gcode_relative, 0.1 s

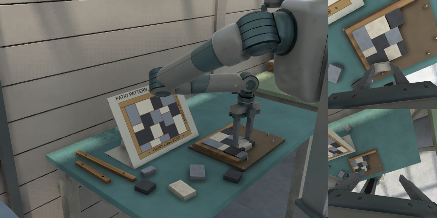R 498 -158 1358, 0 0 -100, 0 -100 0, 128. L 323 82 957, 0 0 -100, 17 -98 0, 56. Base. Camera -786 847 1628, 87 -32 -38, -35 -94 1

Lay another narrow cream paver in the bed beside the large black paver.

T2 G91 G1 X0.5 Y-11.4 Z-2.0 A-0.2 B-0.1 C4.1 S46.3
